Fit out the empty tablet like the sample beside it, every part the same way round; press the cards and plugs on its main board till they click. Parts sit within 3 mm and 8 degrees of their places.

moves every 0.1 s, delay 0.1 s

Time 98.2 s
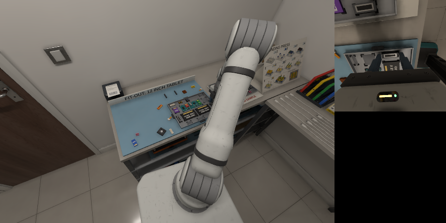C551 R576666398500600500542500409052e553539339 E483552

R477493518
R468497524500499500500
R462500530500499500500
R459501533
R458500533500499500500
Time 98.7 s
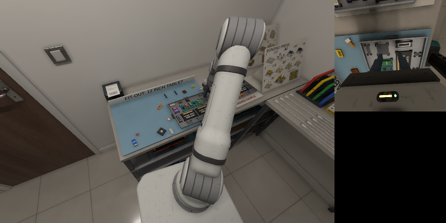C551 R566662406500600500543500410043e546540342 E483552

R457500533501498500500
R458500533
R459502532500499501500
R462505530500499501500
R467508526
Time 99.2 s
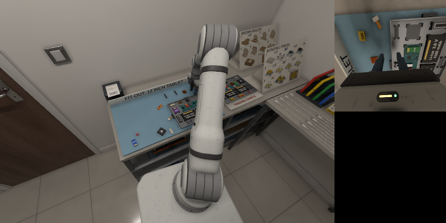C551 R543663424500600500545500411036e536547351 E483552

R476510519
R484510511500499500500
R492506505
hold
hold
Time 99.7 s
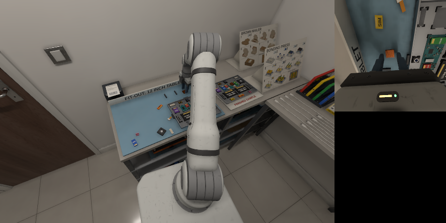C551 R532667432500600499547499412036e530554357 E483552

R501500500
hold
R501503500
R501507500
R501510500
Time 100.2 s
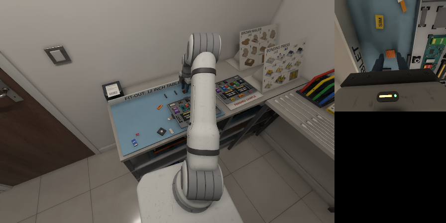C551 R532667433500600500547500412036e530554357 E483552

R500508500
R500504500
hold
hold
R500500500500500500484
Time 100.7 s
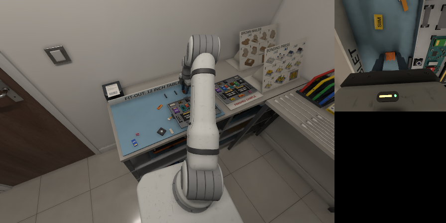C551 R532671433500600499547500412036e531556358 E483552

hold
hold
hold
hold
hold
R500499499501500500494
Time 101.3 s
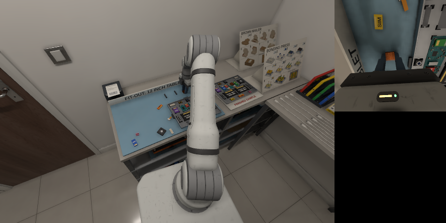C551 R532671433500600499547500412025e531556358 E483552

hold
R500499500500500500500
R500500500
hold
hold
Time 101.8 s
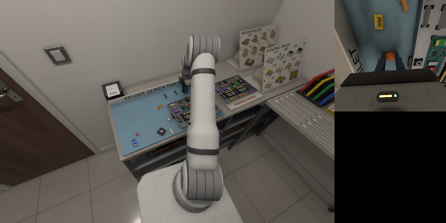C551 R532671432500600500547500412025e531556358 E483552

R500487500
R501476499
R503474494
R507482486500501500500
R512491476
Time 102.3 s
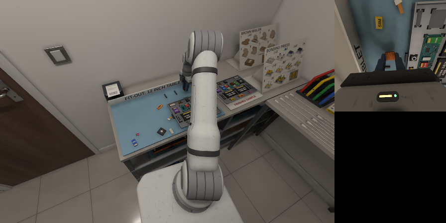C551 R533663431500600500547500412025e531552355 E483552

R516496468500502500500
R519500460
R521502458500502500500
R520504461499502500500
R517507466499502500500
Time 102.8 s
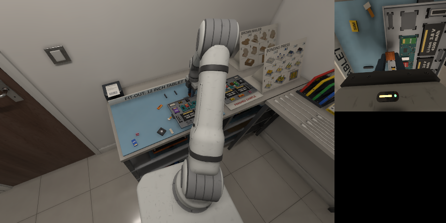C551 R542662414500600500544501410025e535542346 E483552

R512509475
R508509483500501500500
R504506492
hold
hold
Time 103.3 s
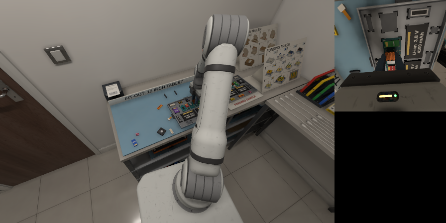C551 R546666404500600500542500409025e538538342 E483552

hold
R500503500
R500506500
R500508499
R500506499
R500504499
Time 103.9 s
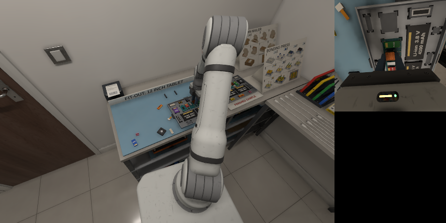C551 R546668404500600500542500409025e538539343 E483552

R500503500
hold
hold
hold
R500500500500500500510
R500500500500500500505
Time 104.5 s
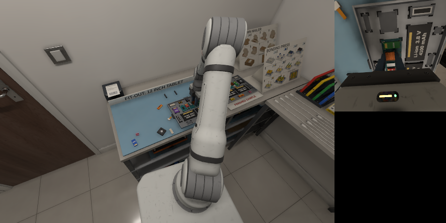C551 R546669404500600500542500409025e538540344 E483552

hold
hold
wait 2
R500491500
R499483499500500500512
R494480493
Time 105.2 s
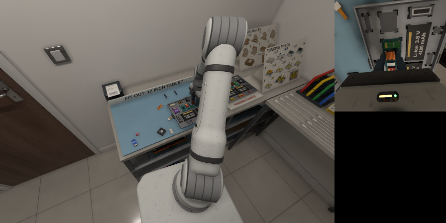C551 R546667404500600500542500409030e538540343 E483552

R488487484500500500514
R479493472
R472497462500499500500
R467499453
R464500450500499500500
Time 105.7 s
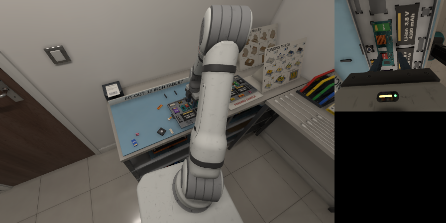C551 R537662392500600500543500410044e534532335 E483552

R462500448
R462500448
R462501448499499500500
R463502449
R466505454
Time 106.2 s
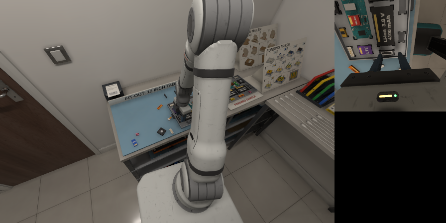C551 R521663369500600500544500410044e525524321 E483552

R471508460500499501500
R479510471
R486510481
R493507491
hold
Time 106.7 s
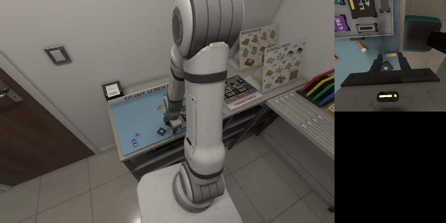C551 R508666351500600500545500411044e518522316 E483552

R500500499
hold
hold
R500505500
R500510500
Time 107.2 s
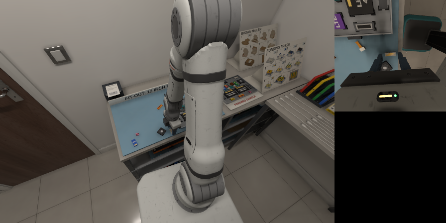C551 R508667350500600500545500411044e517522316 E483552

R500510500
R500506500
hold
hold
hold
R500500501500500500483
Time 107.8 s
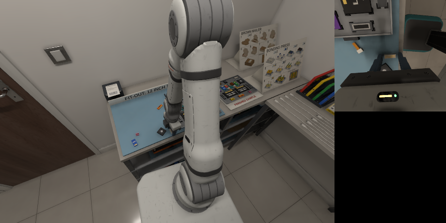C551 R508671350500600500545500411044e516524320 E483552

hold
R500500500
hold
hold
hold
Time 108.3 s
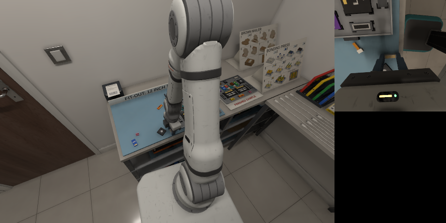C551 R508671350500600500545500411033e516524320 E483552

R500500500500500500494
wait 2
R500487500
R501476501500499500500
R506474507500496500500
R512483515500491500500
R520492528500484500500
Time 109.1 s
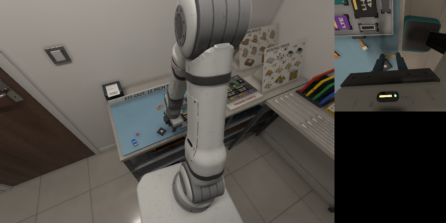C551 R509663352500600500548500412033e519520313 E483552

R527497538500477500500
R534500545500473499500
R537500550500470499500
R538500551500469499500
R538500551500469500500
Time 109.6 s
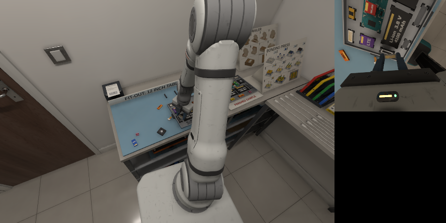C551 R522662370500600500577500436033e525524321 E483552

R538500551501469500500
R538500551501469500500
R538500550501469499500
R537500550500469499500
R537501551500469500500
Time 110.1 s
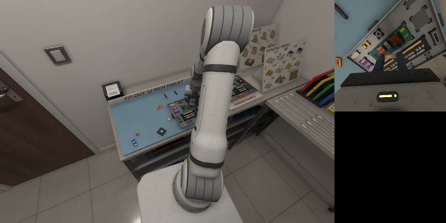C551 R542662398499600500599500489033e535532335 E483552

R537502550501470500500
R534505546501473500500
R529507539501476499500
R521509528501482499500
R514509518501488500500
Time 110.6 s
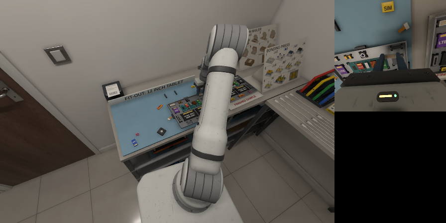C551 R559664420500600499593501536033e543546348 E483552

R507506509
R502502503500498500500
hold
hold
R500500500
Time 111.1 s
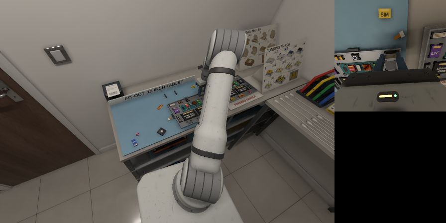C551 R561666424500600500590501543033e546550352 E483552

R500502500
R500504500
R500506500
R500507500
R500507500
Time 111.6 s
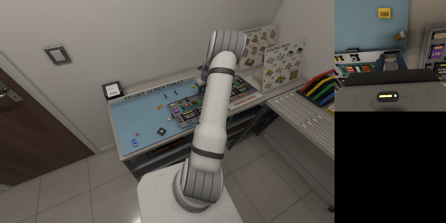C551 R561668424499600500591501542033e546551352 E483552

R500506500
hold
hold
R500501500
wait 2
R499500500500500500510
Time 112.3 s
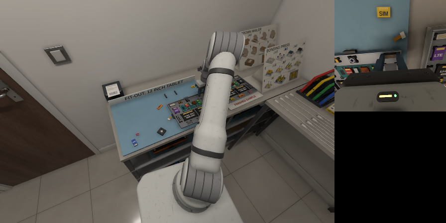C551 R561670424500600500591500542033e546552354 E483552

R499500500500500500503
hold
hold
hold
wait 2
R500490499
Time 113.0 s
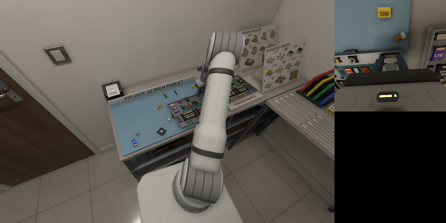C551 R561670424500600500591500542036e546552353 E483552

R500482501500500500503
R496479507500501500503
R492487515500502500500
R485494529500503500500
R481500538500504500500
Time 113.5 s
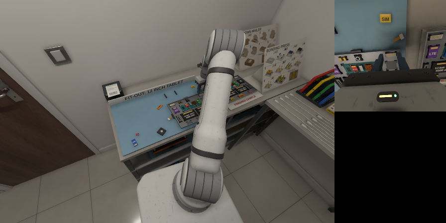C551 R559663427500600500591500541039e544550352 E483552

R478505541500504500500
R480509538500504500500
R484510529500503500500
R490510519
R495506509501501500500
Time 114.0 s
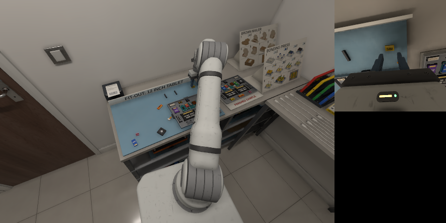C551 R550666444500600499594500535039e540564362 E483552

R499502503
hold
hold
hold
R501505500
R501510500
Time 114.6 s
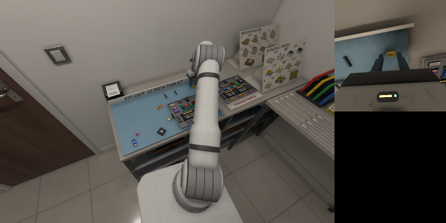C551 R549667447500600500594500535039e539566364 E483552

R501511500
R501506501
hold
R500500500
hold
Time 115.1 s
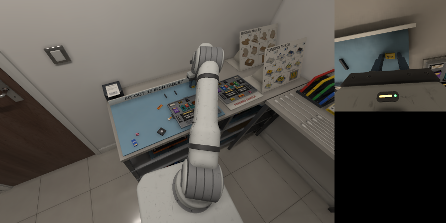C551 R549671447500600500594500535039e539569365 E483552

R500500499500500500483
R500500500
hold
hold
hold
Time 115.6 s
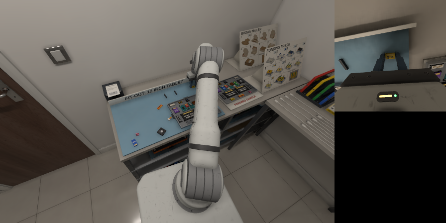C551 R549671447500600500594500535028e539569365 E483552

hold
R500499500500500500494
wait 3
R500488499
R500476498
R499473492
R497482482499499500500
